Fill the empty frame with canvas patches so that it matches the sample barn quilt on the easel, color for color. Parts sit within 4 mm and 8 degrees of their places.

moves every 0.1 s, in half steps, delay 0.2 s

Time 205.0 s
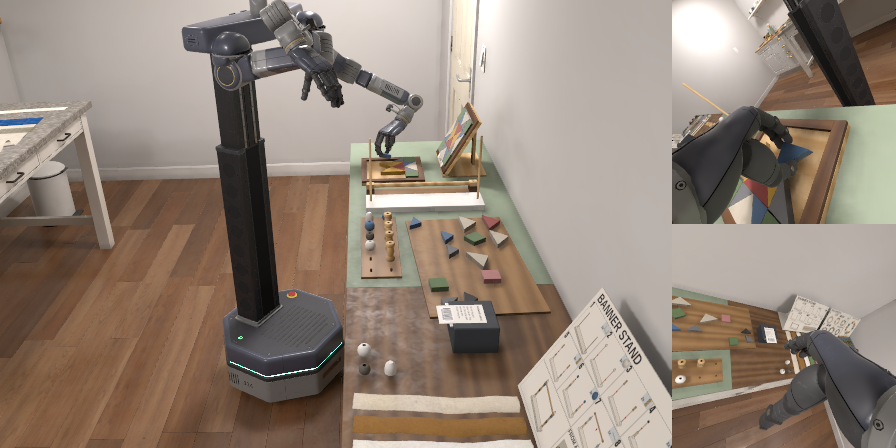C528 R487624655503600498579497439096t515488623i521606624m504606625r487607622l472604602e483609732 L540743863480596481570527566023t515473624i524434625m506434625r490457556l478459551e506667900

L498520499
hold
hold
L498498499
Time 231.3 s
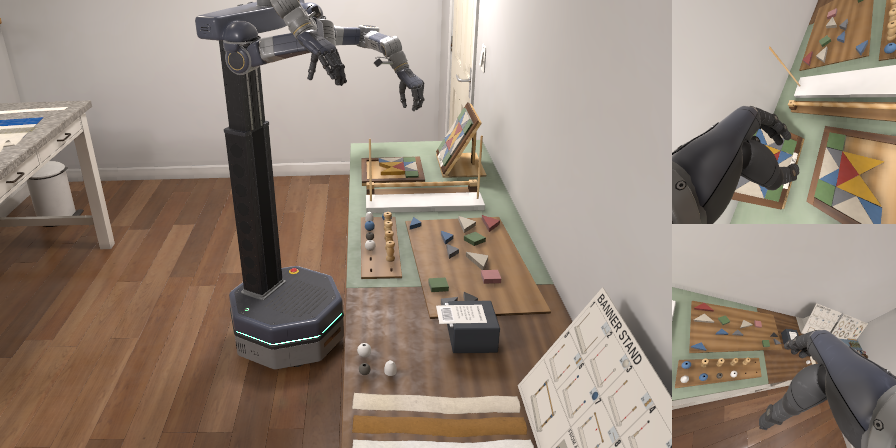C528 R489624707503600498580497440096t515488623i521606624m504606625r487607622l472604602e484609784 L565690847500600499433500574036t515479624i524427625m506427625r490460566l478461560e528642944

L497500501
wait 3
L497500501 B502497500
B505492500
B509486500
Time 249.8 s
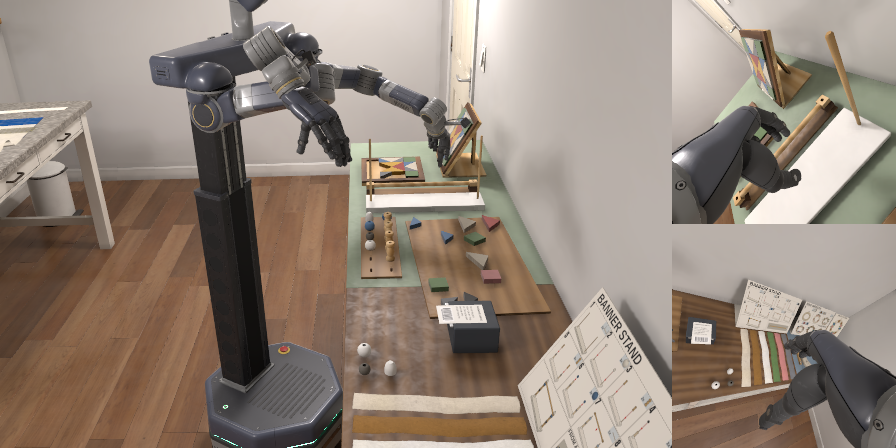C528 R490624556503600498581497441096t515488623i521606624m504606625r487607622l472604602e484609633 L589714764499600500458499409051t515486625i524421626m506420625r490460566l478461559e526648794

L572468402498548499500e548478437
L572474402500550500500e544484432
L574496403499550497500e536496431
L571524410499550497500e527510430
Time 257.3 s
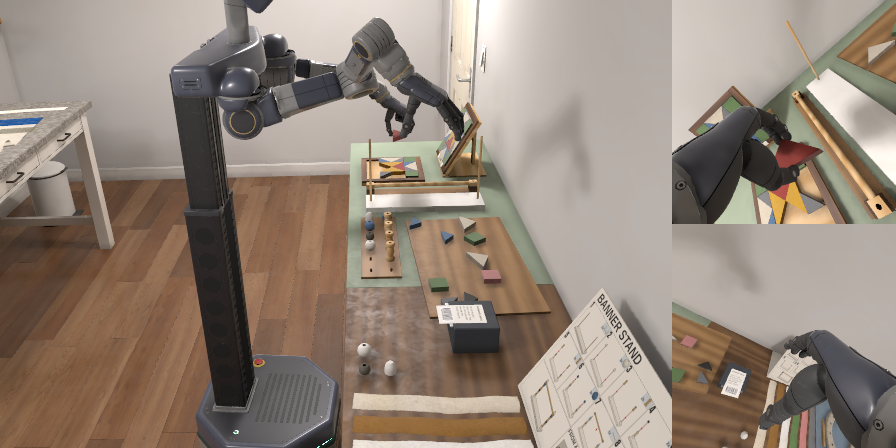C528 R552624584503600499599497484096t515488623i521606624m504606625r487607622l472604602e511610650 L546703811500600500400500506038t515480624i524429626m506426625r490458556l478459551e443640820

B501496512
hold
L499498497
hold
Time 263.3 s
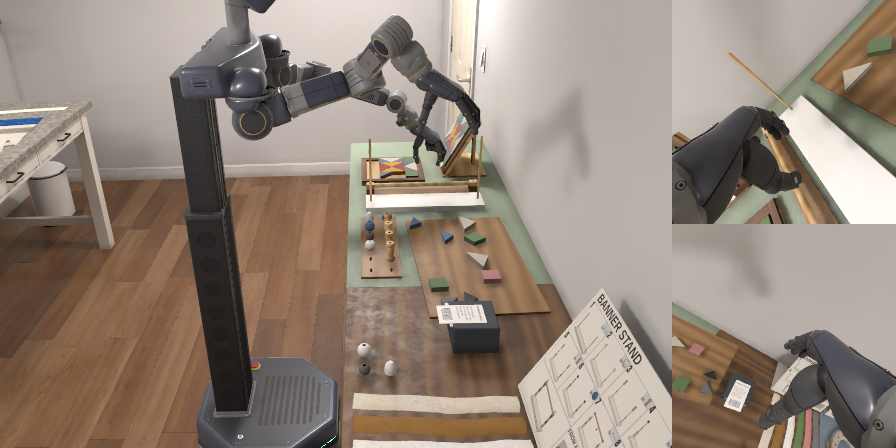C528 R558624589503600500599497489096t515488623i521606624m504606625r487607622l472604602e514610653 L575719776500600500403500523057t515489624i524418626m507417625r490460566l479461559e478648809

hold
hold
L498498499 B500496500
B501485500
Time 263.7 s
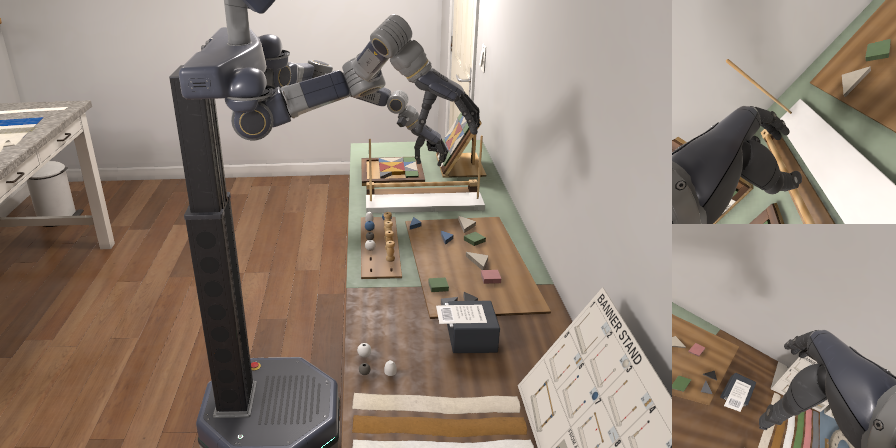C528 R558624589503600500599497489096t515488623i521606624m504606625r487607622l472604602e514609653 L575719775501600500403501523057t515489624i524418626m507417625r490460566l479461559e478647809

B502470500
B503458500
B503451499
B503451499
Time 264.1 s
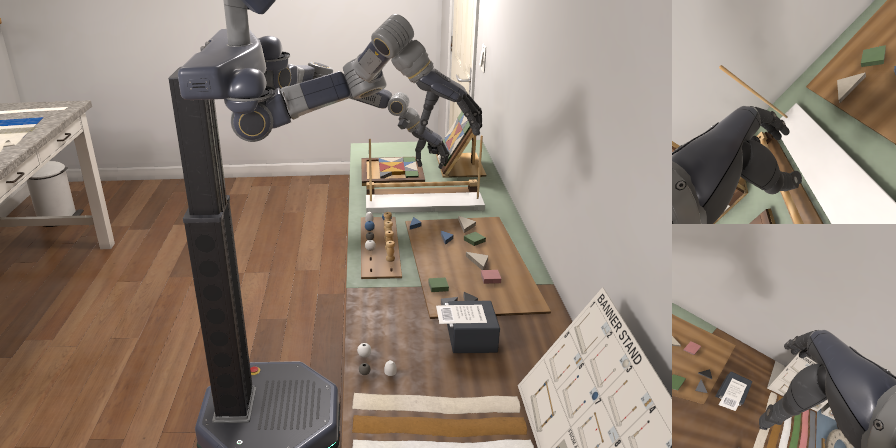C528 R558623579503600499599496489096t515488623i521606624m504606625r487607622l472604602e514610640 L575719765501600499403501523057t515489624i524418626m507417625r490460566l479461559e479647797

B503458499
B502470500
B501485500
hold
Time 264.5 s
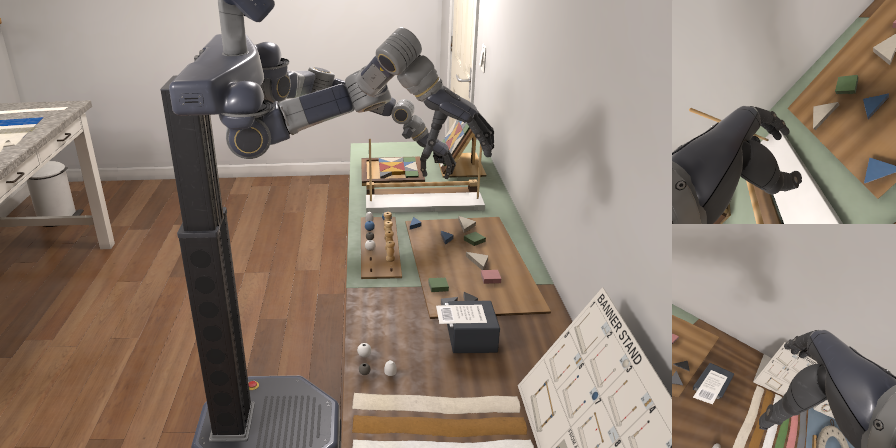C528 R559625555503600501599497489096t515488623i521606624m504606625r487607622l472604602e515609622 L576718742501600501403500523057t515489624i524418626m507417625r490460566l479461559e480647779

hold
hold
hold
hold
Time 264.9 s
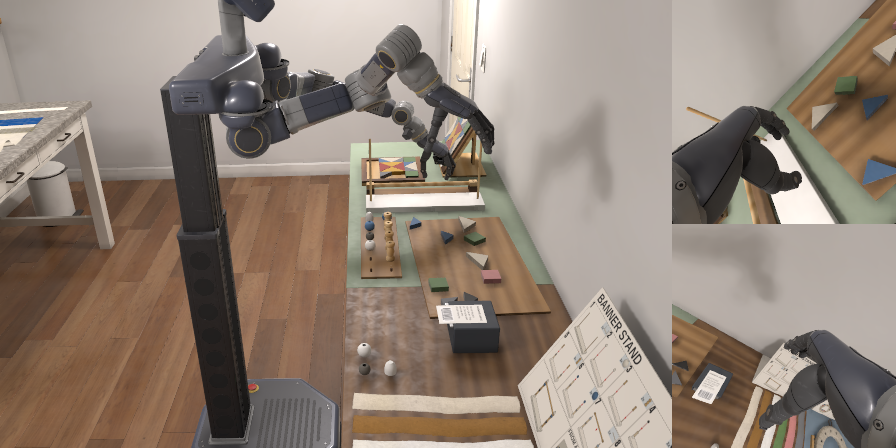C528 R559623559503600499599496489096t515488623i521606624m504606625r487607622l472604602e515609622 L576719745501600500403501523057t515489624i524418626m507417625r490460566l479461559e480647778

hold
L496498498500500500500
hold
hold
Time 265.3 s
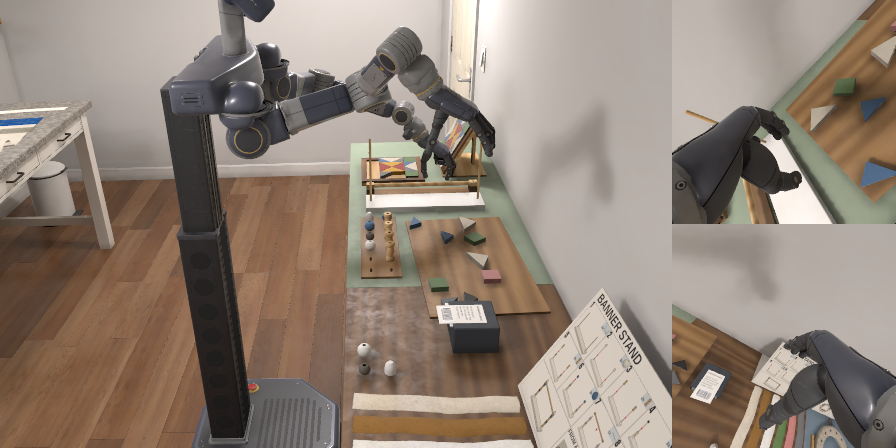C528 R559624556503600500599497489096t515488623i521606624m504606625r487607622l472604602e515610621 L577719743501600500403500523057t515489624i524418626m507417625r490460566l479461559e480647778

L506504471
L516508434
L523512402e559502463
L529514387
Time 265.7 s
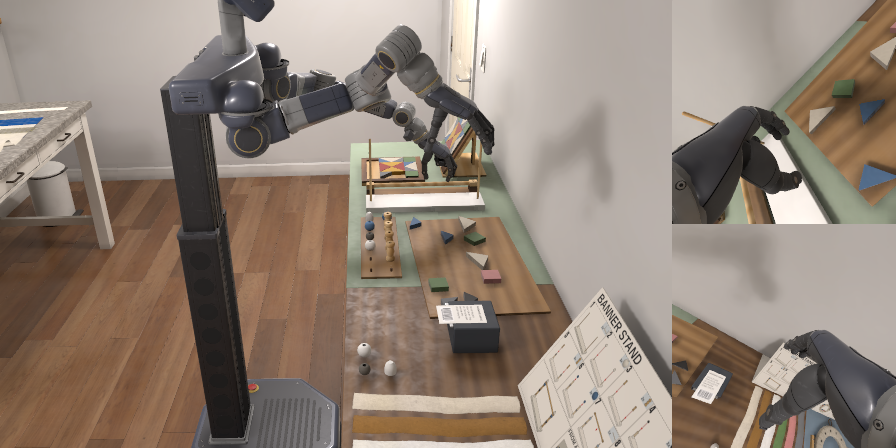C528 R559624558503600499599496489096t515488623i521606624m504606625r487607622l472604602e515610621 L578720737500600500403501523057t515489624i524418626m507417625r490460566l479461559e484648776

L530516380500496500500
L527516381500494500500e569516432
L523516381500492500500e565514425
L518516381500490500500e560516418
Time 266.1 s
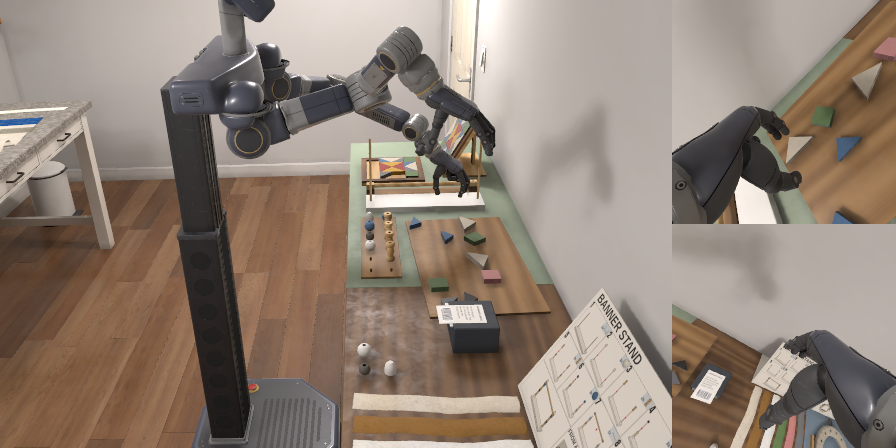C528 R559624557503600500599497489096t515488623i521606624m504606625r487607622l472604602e515610621 L585724711500600500402500521057t515489624i524418626m507417625r490460566l479461559e498650763

L510516379501490498500e550518416
L499518378501490498500e546516411
L485518380500488500500e536516413
L472518383498488499500e528518415
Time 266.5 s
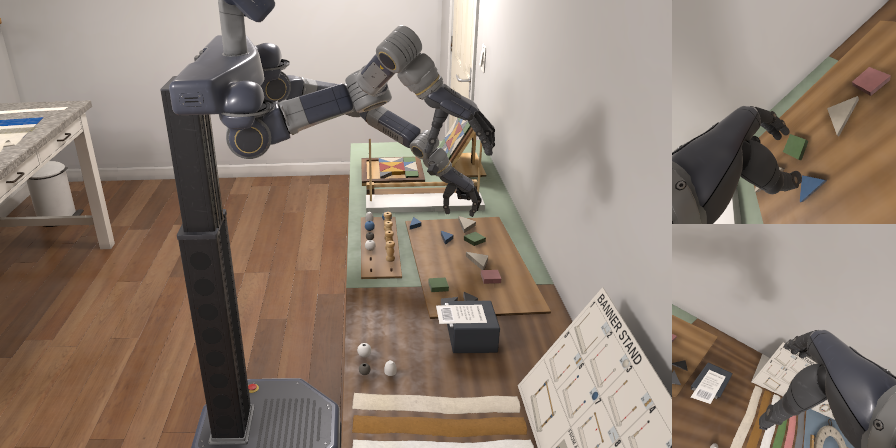C528 R559624557503600500599497489096t515488623i521606624m504606625r487607622l472604602e515609621 L587728685500600500401500513057t515489624i524418626m507417625r490460566l479461559e510654745

L461516388499490497500e519520420
L451516390501490498500e514518415
L443518392500490500500e511514413
L441518396500490500500e505514411
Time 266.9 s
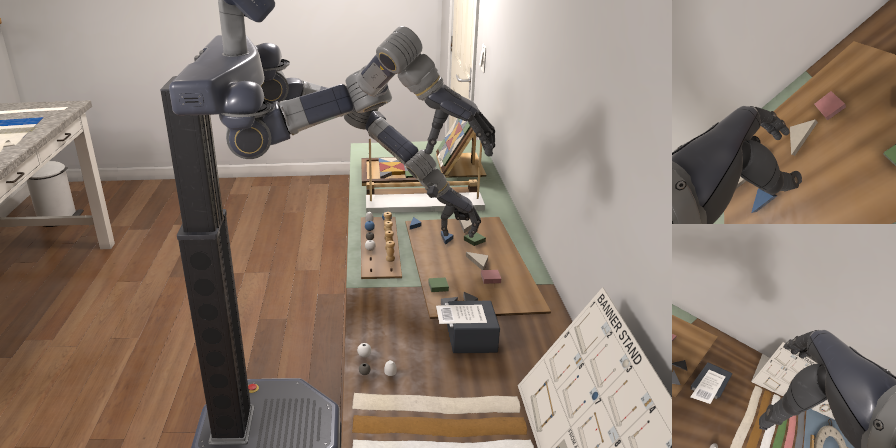C528 R559624557503600500599497489096t515488623i521606624m504606625r487607622l472604602e515609621 L579732659500600500400500505057t515489624i524418626m507417625r490460566l479461559e514658726

L440522397500490500500e496518406
L442530403500490500500e488518404
L458540433500492500500
L477546466
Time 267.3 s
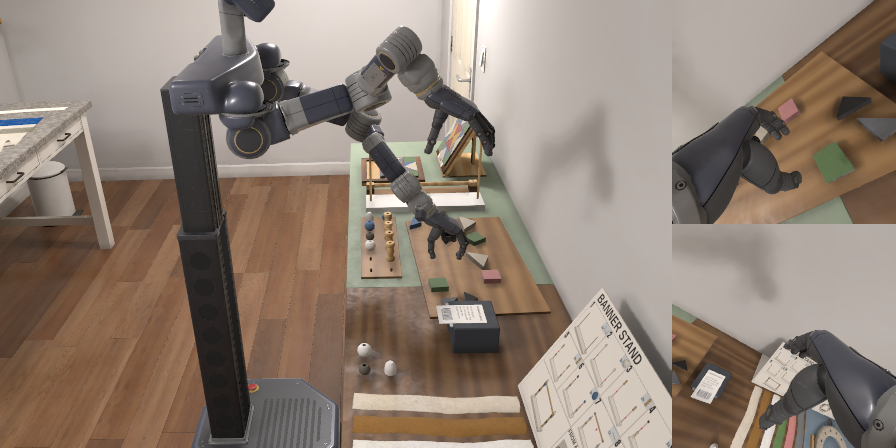C528 R559624557503600500599497489096t515488623i521606624m504606625r487607622l472604602e515610621 L566738636500600500400500497057t515489624i524418626m507417625r490460566l479461559e514661706

L492530489
hold
hold
hold
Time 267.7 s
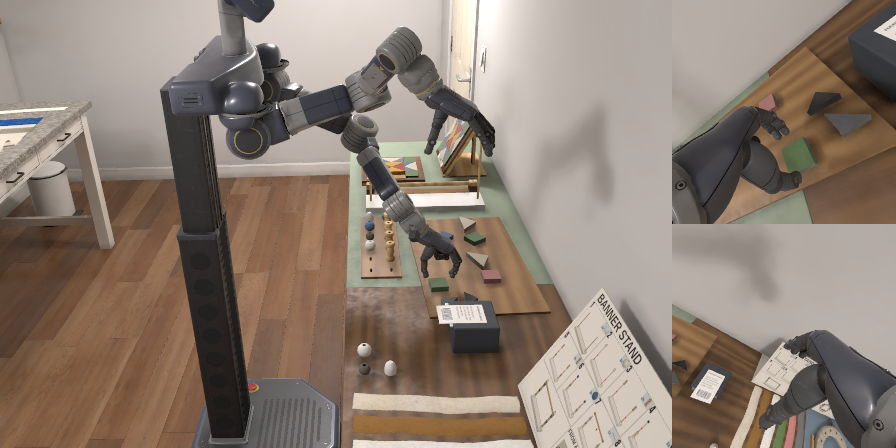C528 R559624557503600500599497489096t515488623i521606624m504606625r487607622l472604602e515610621 L564745631500600500400500495057t515489624i524418626m507417625r490460566l479461559e511664699

hold
hold
L497512501
L496526498
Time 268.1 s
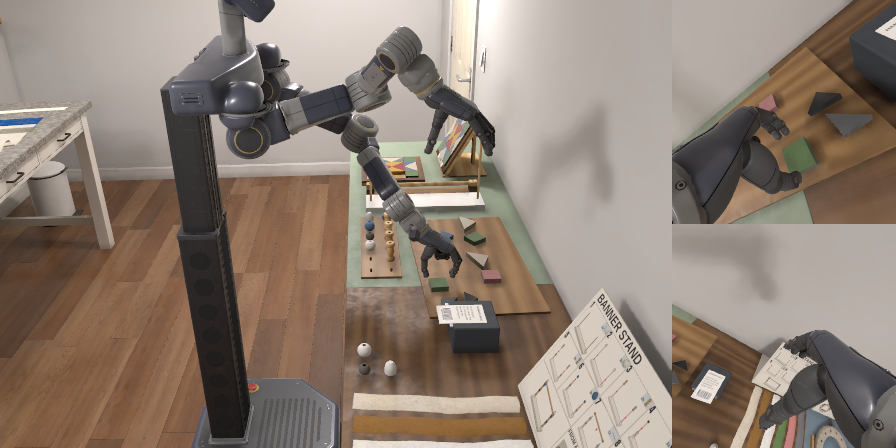C528 R559624557503600500599497489096t515488623i521606624m504606625r487607622l472604602e515610621 L564744631500600500400500495057t515489624i524418626m507417625r490460566l479461559e511664699

L496528500
L497522501499500497500
L498512504
L496506503
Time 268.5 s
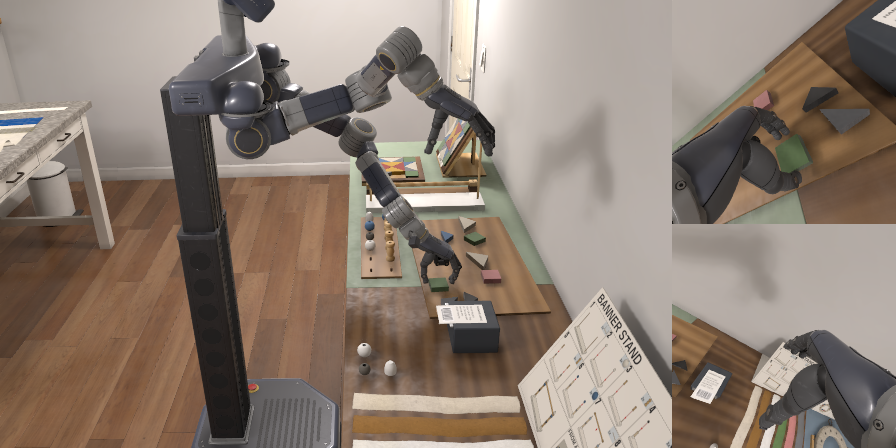C528 R559624557503600500599497489096t515488623i521606624m504606625r487607622l472604602e515610621 L564750631500600500400500495057t515489624i524418626m507417625r490460566l479461559e509667697

hold
L497500501
hold
hold
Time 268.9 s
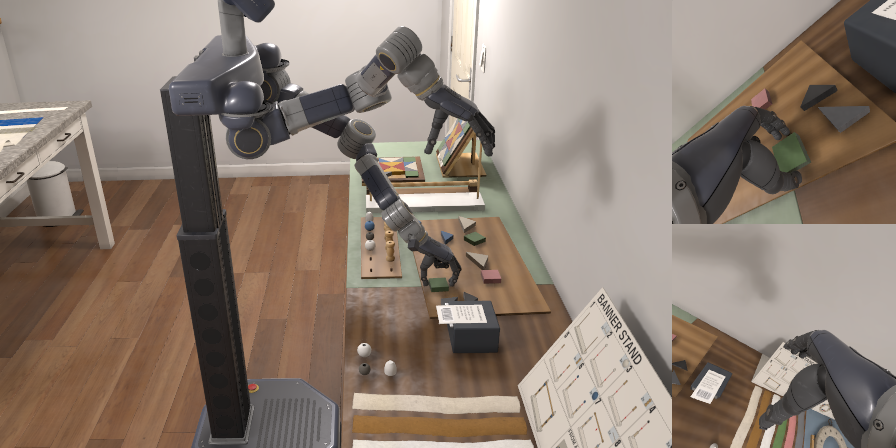C528 R559624557503600500599497489096t515488623i521606624m504606625r487607622l472604602e515610621 L564751630501600500400501496057t515489624i524418626m507417625r490460566l479461559e509667696

L498498504
hold
L498498504
L499498506
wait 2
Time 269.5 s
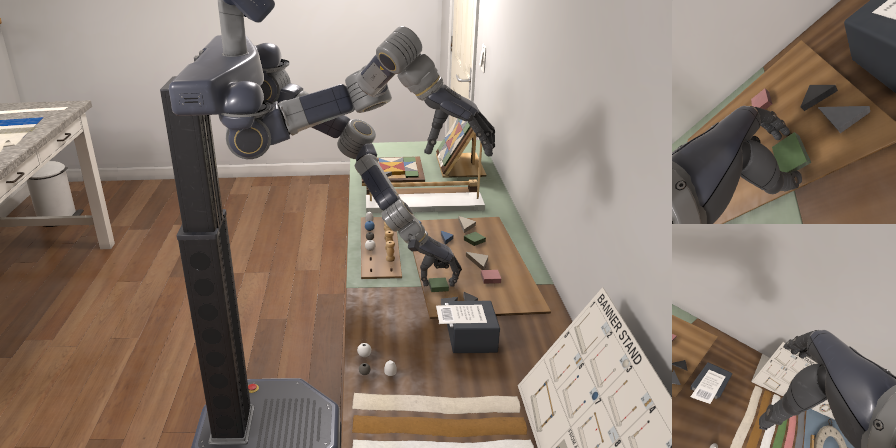C528 R559624557503600500599497489096t515488623i521606624m504606625r487607622l472604602e515610621 L564751631501600500400501495057t515489624i524418626m507417625r490460566l479461559e509667697

hold
Lt500495500i500505500m500505500
hold
Lt500495500i500505500m500505500
Lt500496500i500506500m500505500
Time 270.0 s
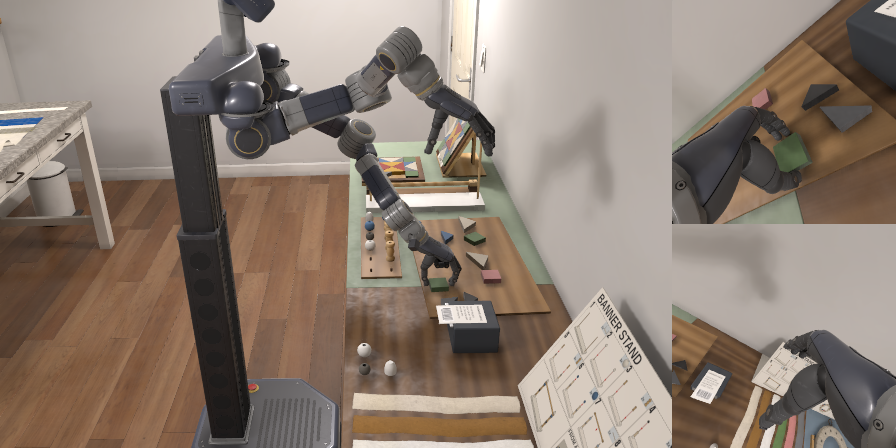C528 R559624557503600500599497489096t515488623i521606624m504606625r487607622l472604602e515610621 L564751631501600500400501495050t515486624i524421626m507420625r490460566l479461559e509667697

Lt500501500i500502500m500505500
Lt501500500m500501500
Lt501494499i499502499m499501499r500500499
Lt501488499i499505499m499502499r500500497l500500498
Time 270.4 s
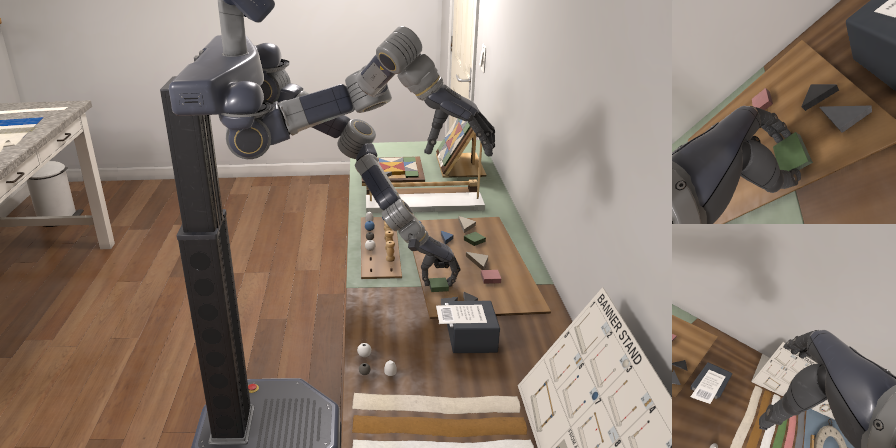C528 R559624557503600500599497489096t515488623i521606624m504606625r487607622l472604602e515610621 L564751631501600500400501495047t515486625i524424626m507424626r490460566l479461559e509667697

Lt500487498i499506499m500504499
Lm500505499r500500497l501500497
Li500507499m500506499r500500497
Lr500500497l501499498
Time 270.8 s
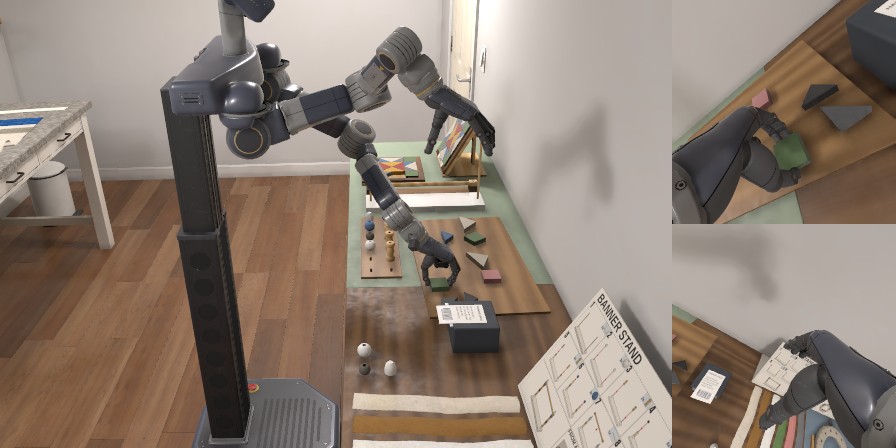C528 R559624557503600500599497489096t515488623i521606624m504606625r487607622l472604602e515610621 L564751631501600500400501495045t515484624i524424625m506423625r490460563l479460557e509667697

Lr500500497l500500498
hold
Lt501488499r500500497l500500498
L497488501
L497470501
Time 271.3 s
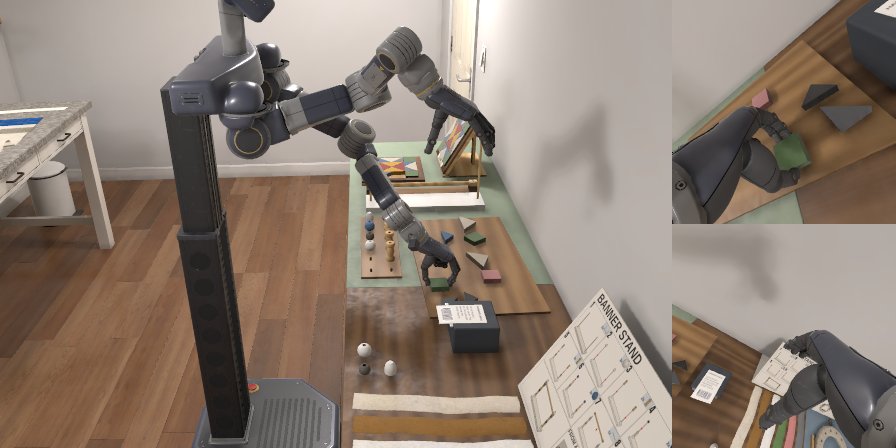C528 R559624557503600500599497489096t515488623i521606624m504606625r487607622l472604602e515610621 L564751631501600500400501495045t515484624i524424625m506424625r491460560l479460554e509667697

L499446511r499499498l500499498e520474526
L499426529501500503500e527466548
L499430560501496503500e522472572
L499452598499488502500r500498499l500499499e512486596
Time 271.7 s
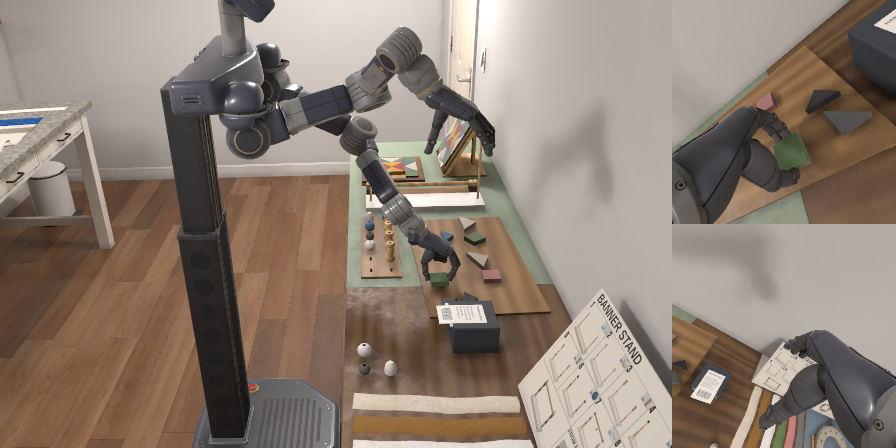C528 R559624557503600500599497489096t515488623i521606624m504606625r487607622l472604602e515610621 L564745632501600500400501496045t515484624i524424625m506424625r490460558l479460552e511664700

L501472626500478500500e499496603
L500484632500468500500e489502596
L498490631499462502500e482504583
L498494631501460503500e478504579
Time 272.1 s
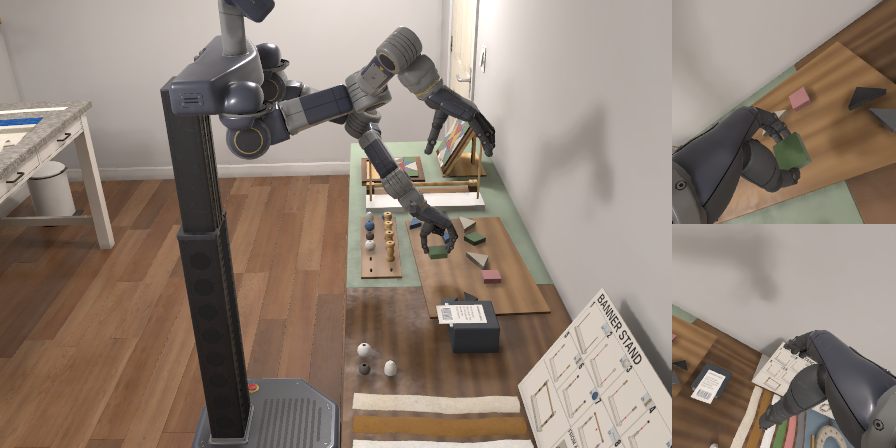C528 R559624557503600500599497489096t515488623i521606624m504606625r487607622l472604602e515610621 L565733654500600500401500483045t515484624i524424625m506424625r490458556l478458551e513661725

L500494632502458501500e474502572
L498494631502458501500e469502569
L496494631502460501500e466500566
L496494631500460500500e464500562
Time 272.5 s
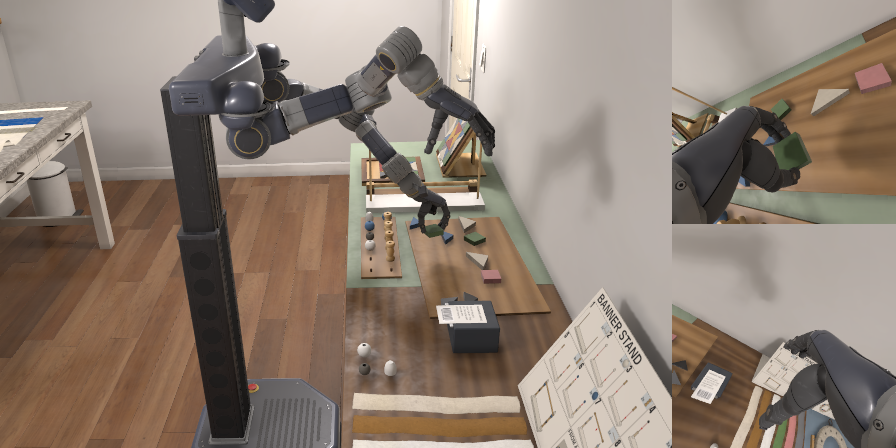C528 R559624557503600500599497489096t515488623i521606624m504606625r487607622l472604602e515610621 L565732680500600500410500457045t515484624i524424625m506424625r490458556l478458551e509661739

L494494630500460500500e462500557
L492494631502460501500e462498552
L488494629502460501500e462496548
L486492628500460500500e461496545
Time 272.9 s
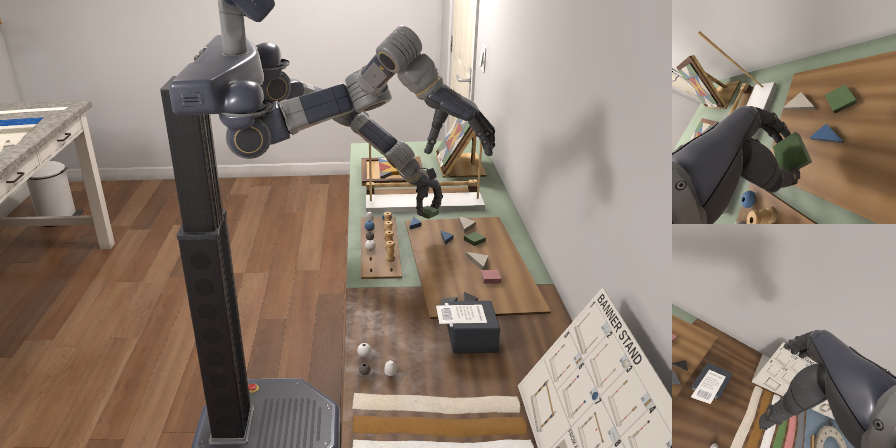C528 R559624557503600500599497489096t515488623i521606624m504606625r487607622l472604602e515609621 L565731713500600499430499429045t515484624i524424625m506424625r490458556l478458551e498661757

L483492626500460500500e458496542
L476494627502460501500e459496535
L469494626502460501500e459496533
L464492623500460500500e459496533
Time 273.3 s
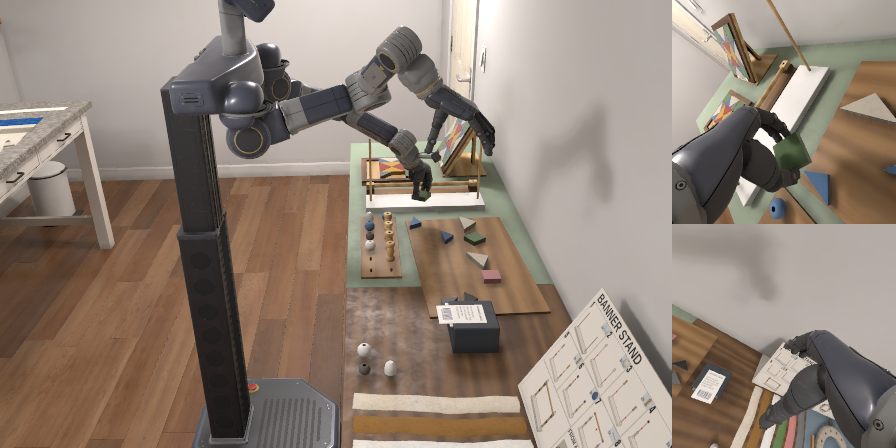C528 R559624557503600500599497489096t515488623i521606624m504606625r487607622l472604602e515609621 L562729741500600499455499411045t515484624i524424625m506424625r490458556l478458551e488660767

L459492620500460500500e459498528
L454492620503460499500e460496525
L451494618503466499500e456492525
L447492617500480500500e448490527
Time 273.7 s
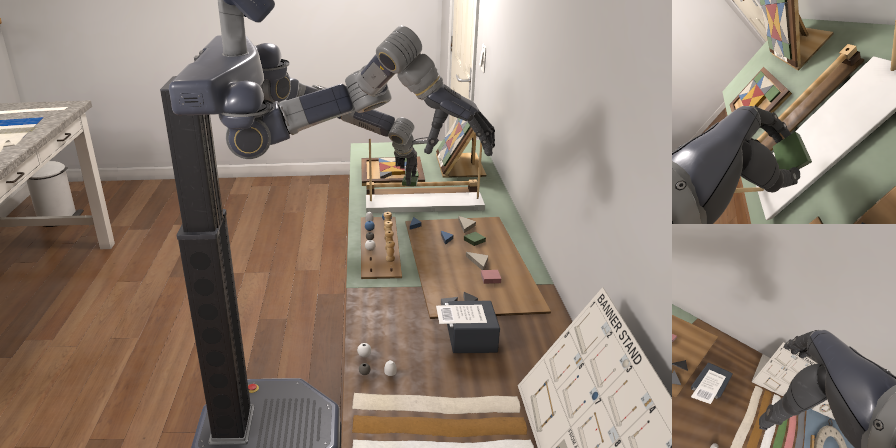C528 R559624557503600500599497489096t515488623i521606624m504606625r487607622l472604602e515609621 L554728769500600499485499401045t515484624i524424625m506424625r490458556l478458551e478659774

L443492615500490500500e441488528
L442494614e440486525
L442498614e443488520
L442502614e450490515
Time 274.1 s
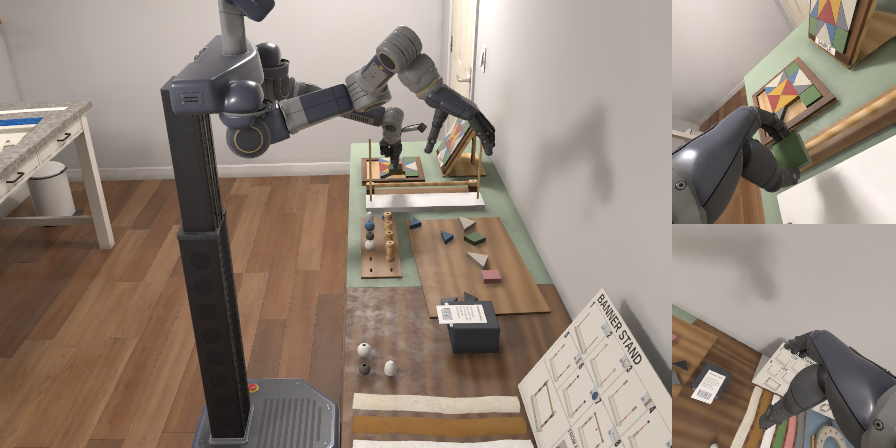C528 R559624557503600500599497489096t515488623i521606624m504606625r487607622l472604602e515609621 L543727796500600499499499400045t515484624i524424625m506424625r490458556l478458551e464657781

L443516608e460498509
L448540597e478512500
L463558569e497524492
L482566531e514530487
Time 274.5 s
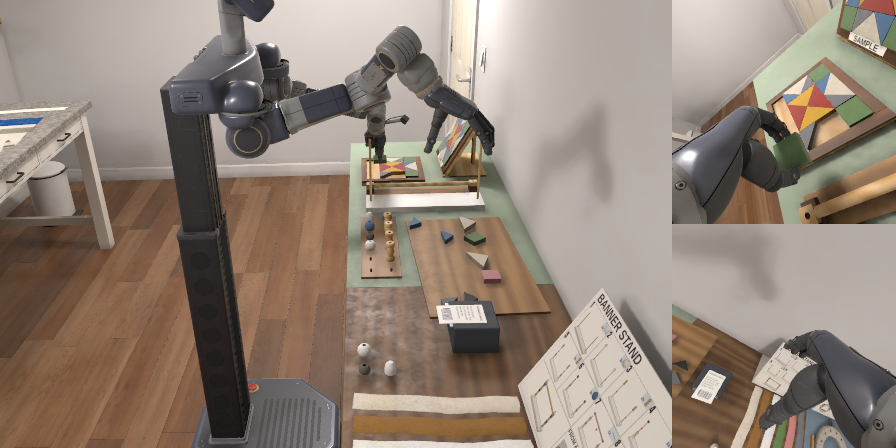C528 R559624557503600500599497489096t515488623i521606624m504606625r487607622l472604602e515610621 L530730822500600499499499400045t515484624i524424625m506424625r490458556l478458551e454656783

L495552504
L500522496
L498502495
hold
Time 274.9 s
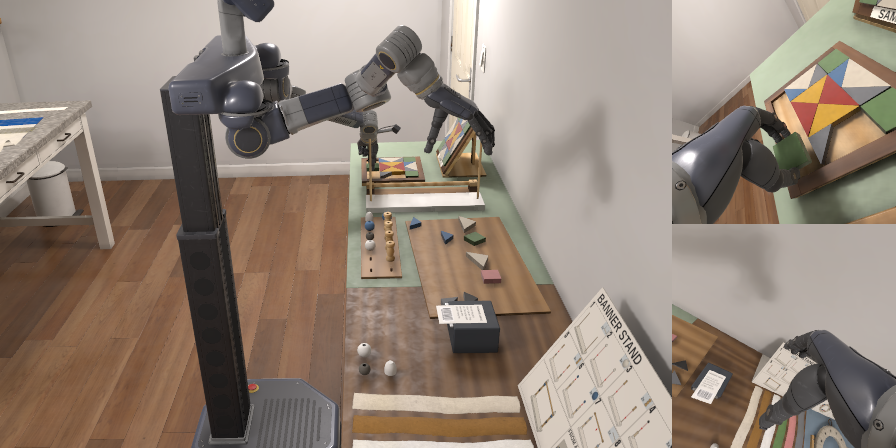C528 R559624557503600500599497489096t515488623i521606624m504606625r487607622l472604602e515610621 L527743829500600499499499400045t515484624i524424625m506424625r490458556l478458551e456661781

hold
hold
L499498497
L501498494
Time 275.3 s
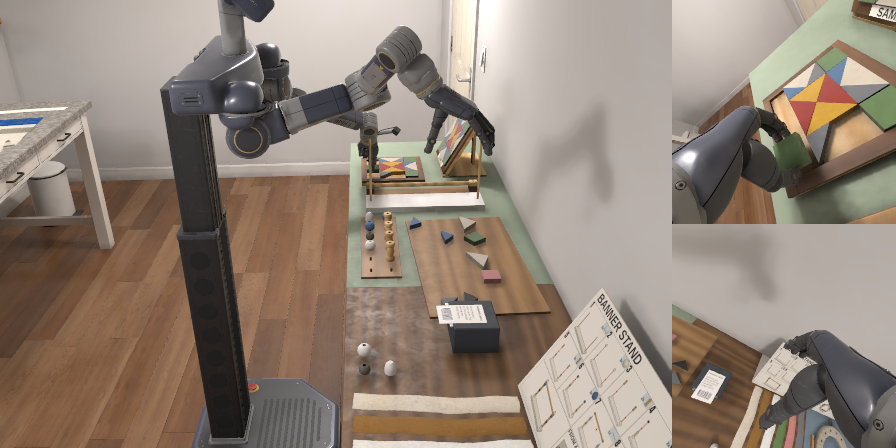C528 R559624557503600500599497489096t515488623i521606624m504606625r487607622l472604602e515610621 L527743828500600500499500400045t515484624i524424625m506424625r490458556l478458551e456661781

hold
hold
L497498496
hold
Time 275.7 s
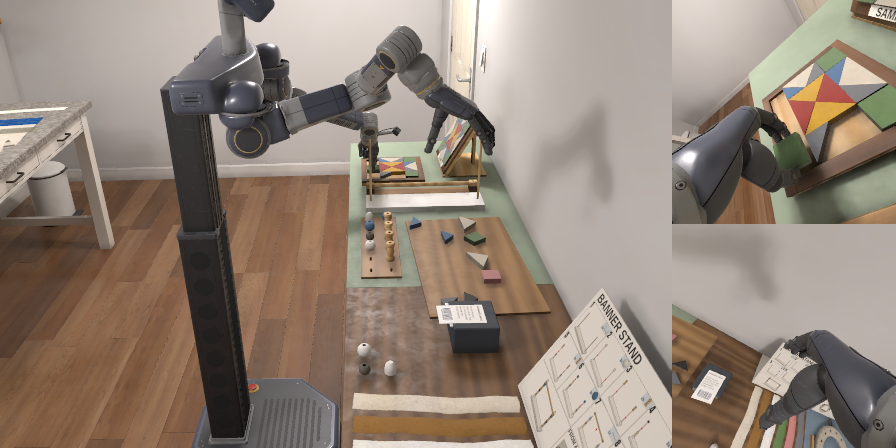C528 R559624557503600500599497489096t515488623i521606624m504606625r487607622l472604602e515610621 L527743828500600500499500400045t515484624i524424625m506424625r490458556l478458551e456661781

hold
L498504499
L496514500
L496518498
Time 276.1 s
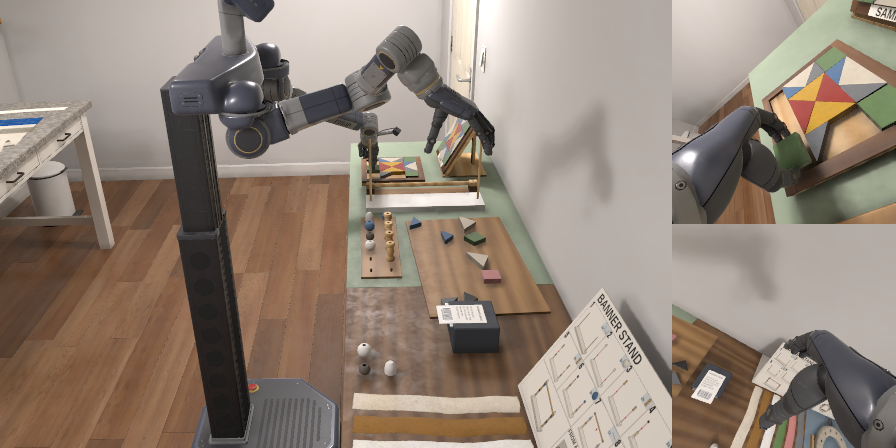C528 R559624557503600500599497489096t515488623i521606624m504606625r487607622l472604602e515610621 L527743828500600500499500400045t515484624i524424625m506424625r490458556l478458551e456662780

L499516497
L501510498
L503502499
L502504501493500501500
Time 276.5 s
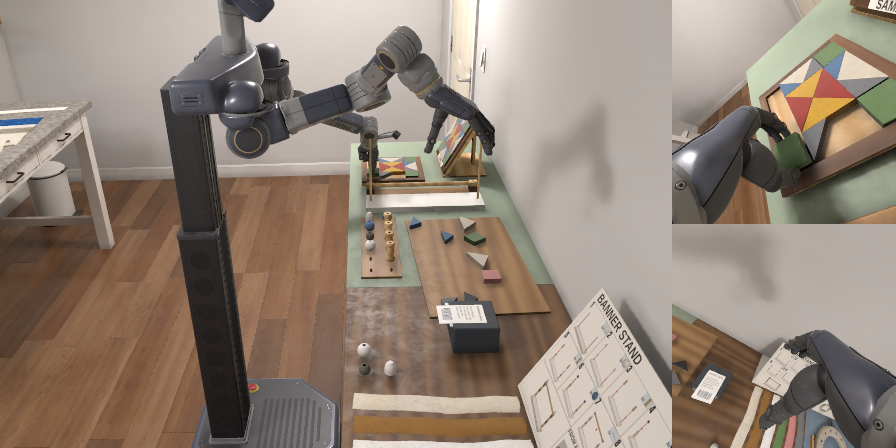C528 R559624557503600500599497489096t515488623i521606624m504606625r487607622l472604602e515610621 L527747828500600500499500400045t515484624i524424625m506424625r490458556l478458551e457663779

L498510504479500501500
L498508504482500500500
hold
L498498499498500499500
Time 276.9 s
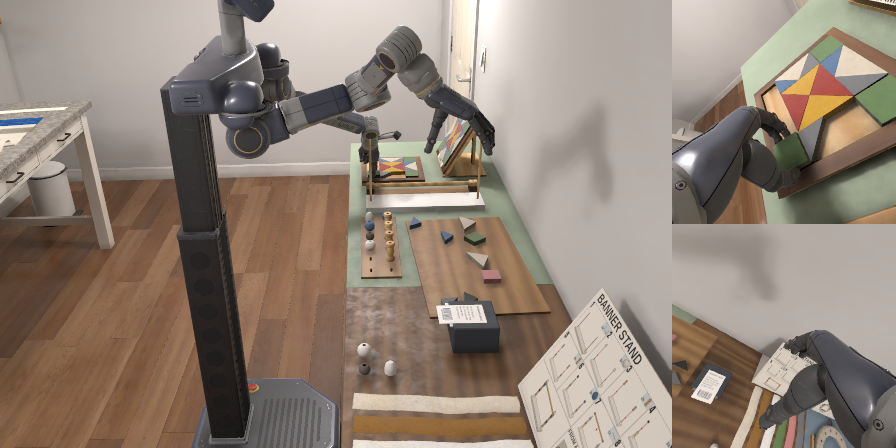C528 R559624557503600500599497489096t515488623i521606624m504606625r487607622l472604602e515610621 L528749828499600490499490400045t515484624i524424625m506424625r490458556l478458551e460664779

hold
hold
Lt500489499i499506500m500505499
Lt500495500i499503500m500502500
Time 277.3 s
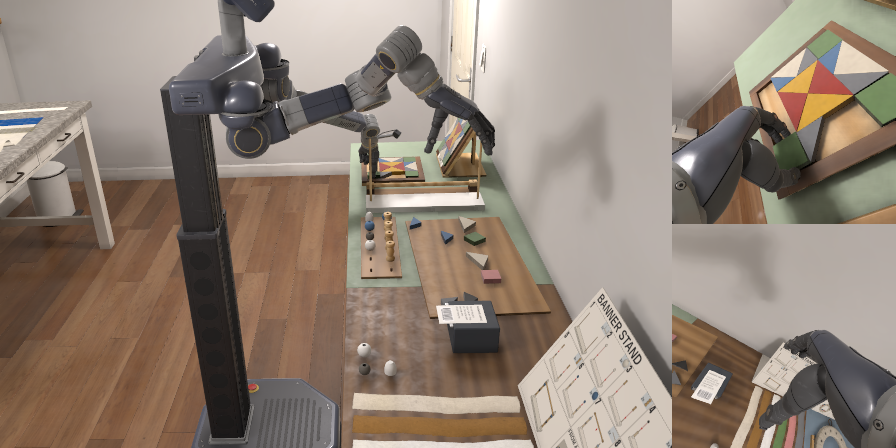C528 R559624557503600500599497489096t515488623i521606624m504606625r487607622l472604602e515610621 L528749828500599489499489401045t515484624i524424625m506424625r490458556l478458551e460664779

Lt500501500i500499500m500499500
Lt500502500i500498500m500498500
Lt500503500i500497500m500497500
Li500498500
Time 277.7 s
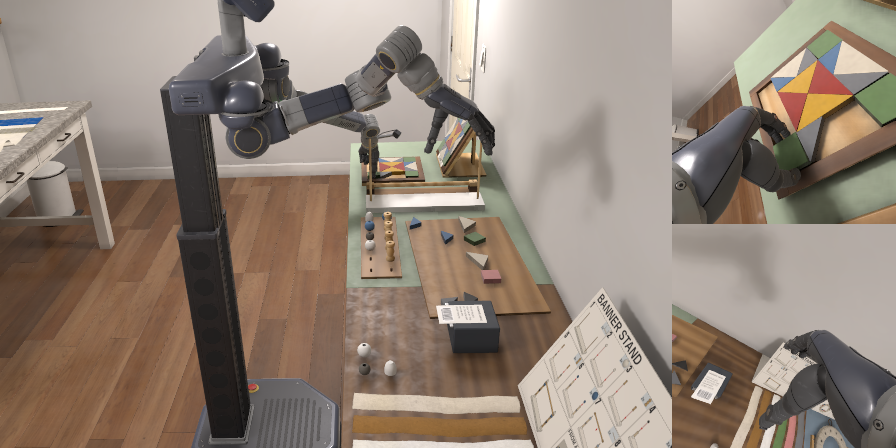C528 R559624557503600500599497489096t515488623i521606624m504606625r487607622l472604602e515610621 L528749829500599489499489401048t514486625i524423626m506423626r490458556l478458551e460664779

Lt500501500r500501502l500501501
Lt501500500i500499500r500503503
Lt501499500r500501506l500501504
Lr500501504l501503505
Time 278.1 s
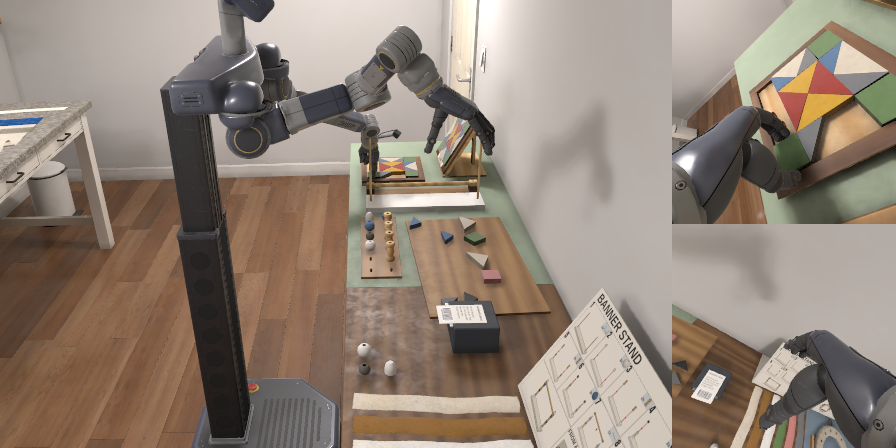C528 R559624557503600500599497489096t515488623i521606624m504606625r487607622l472604602e515610621 L528749829500599489499489401051t514487625i524421626m506421626r490458557l478459551e460664779

Ll501502506
Lr500499504
L497488496r500500504l500499503
L497476496r500500503l500500502
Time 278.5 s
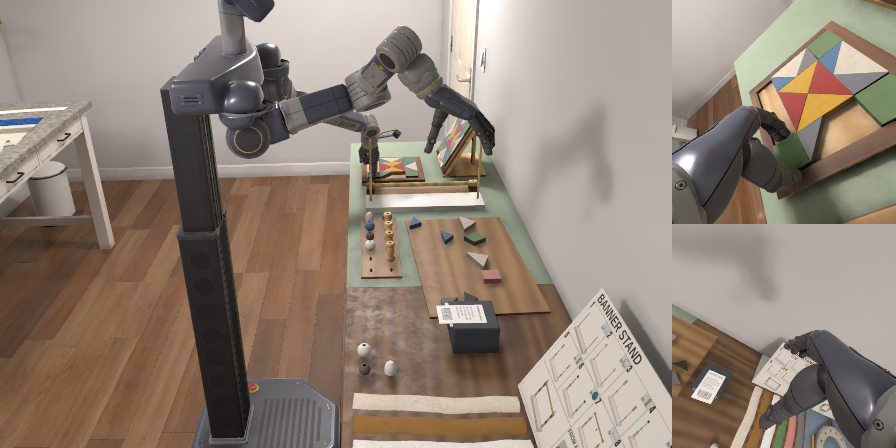C528 R559624557503600500599497489096t515488623i521606624m504606625r487607622l472604602e515610621 L528749829500599489499489401051t515487625i524421626m506421626r490460562l479461558e460664779

L498468499r500500502e495482509
L498466499r500500501e495480511
L497474496
hold
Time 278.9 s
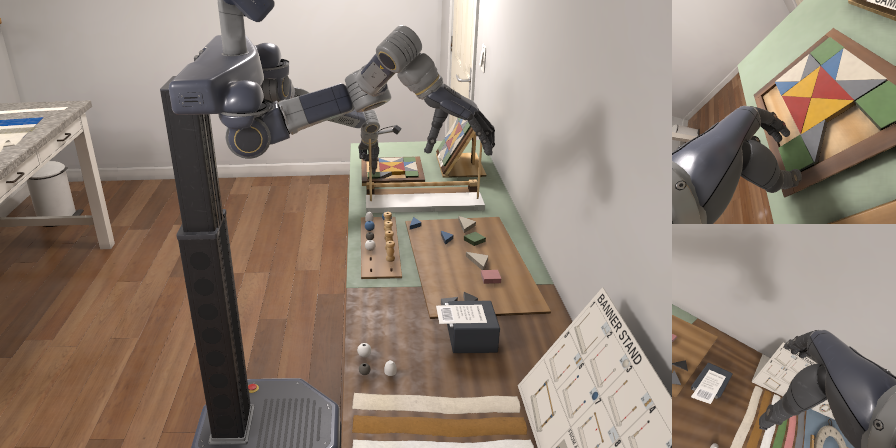C528 R559624557503600500599497489096t515488623i521606624m504606625r487607622l472604602e515610621 L528744829500599489499489401051t515487625i524421626m506421626r490460566l478461560e458661781

hold
hold
Lt501499500i500498500
L498498499t522488500i501485499m500492501r500500502
Lt546466490i501471495m500472501r499497524l500500510
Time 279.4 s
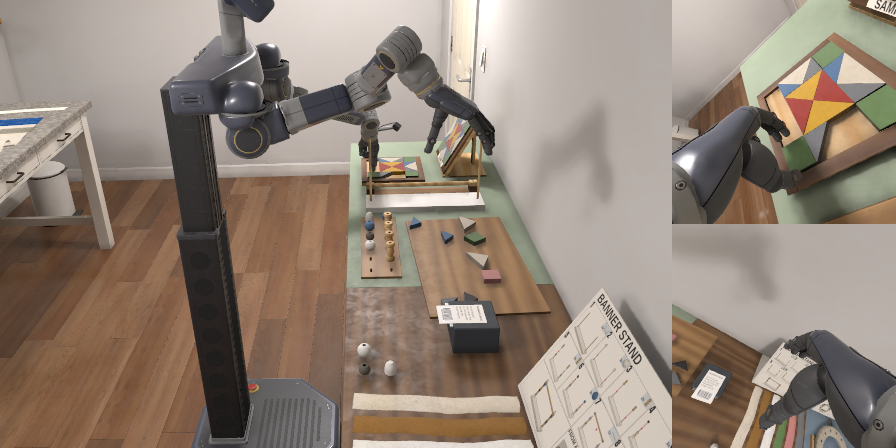C528 R559624557503600500599497489096t515488623i521606624m504606625r487607622l472604602e515610621 L528742828500599489499489401051t515487625i524420626m506421626r490460566l478461560e458660781

Lt552445473i502453483m499449493r495464552l495487534
Lt529433458i502454475m498444483r492412539l485448542
Lt496440458i501472482m498461480r494405509l480420516
Lt485462472i500489491m499482487r497433480
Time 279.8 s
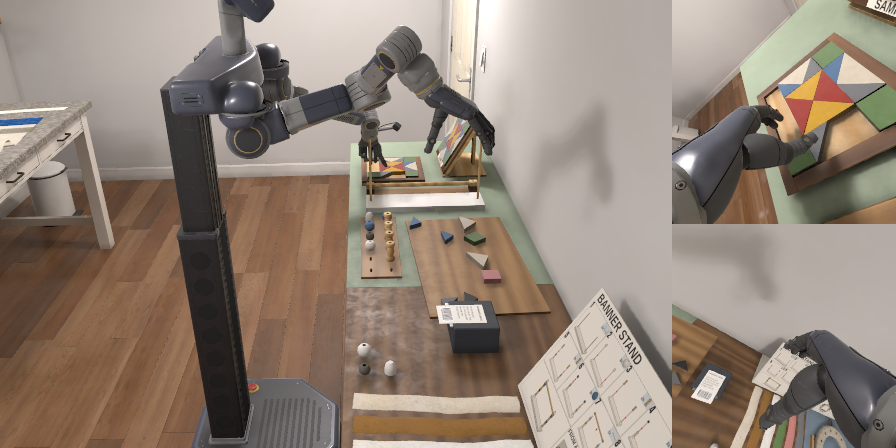C528 R559624557503600500599497489096t515488623i521606624m504606625r487607622l472604602e515610621 L528742829500599489499489401048t573434601i526372611m506370620r485424619l474447596e458660781

Lt490486489i500496496m499492492r501484490l493470485
Lt497503504i495511510m499507505r500501500l498494494
Lt496518513i491543525m499550519r501528514l500510506
Lt486531514i492576525m501593499r504575506l509549513
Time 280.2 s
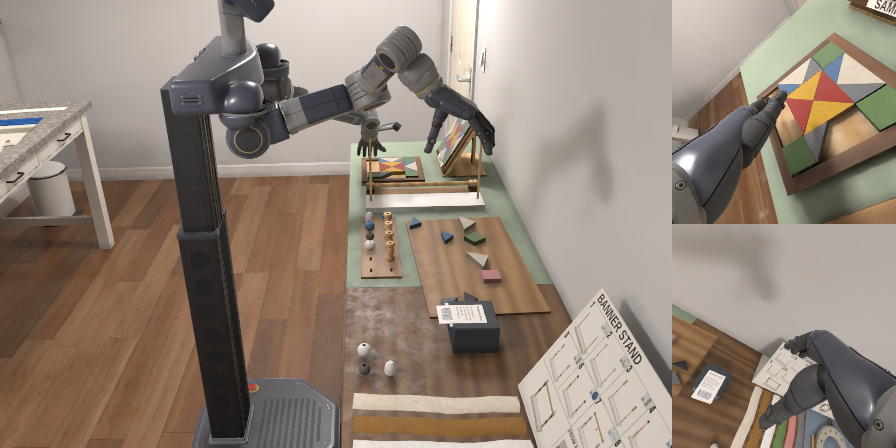C528 R559624557503600500599497489096t515488623i521606624m504606625r487607622l472604602e515610621 L528742829500599489499489401027t560398574i526361601m504351606r483363605l458383591e458660781

Lt474541505i496576511m502587464r507590468l518575488
Lt470539495i499546500m502551450r506564452l516562462
Lt479526492i500516497r503521458l514527461
Lt488513496i500503499
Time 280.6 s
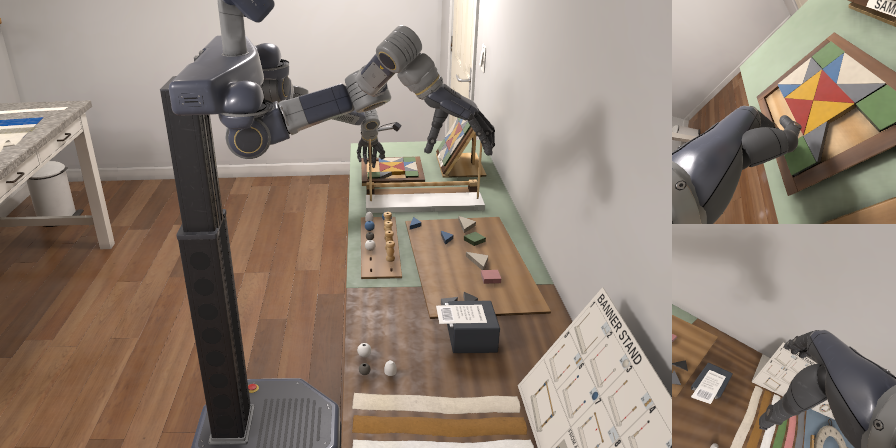C528 R559624557503600500599497489096t515488623i521606624m504606625r487607622l472604602e515610621 L528742829500599489499489401000t535440586i517445627m505453586r489458584l474458582e458660781

Lt493505497i501504499m500501497r500500493l501500493
L500492496502504501500
L509478491507516499500t498502499i500503499
L518460487513530497500t499501499
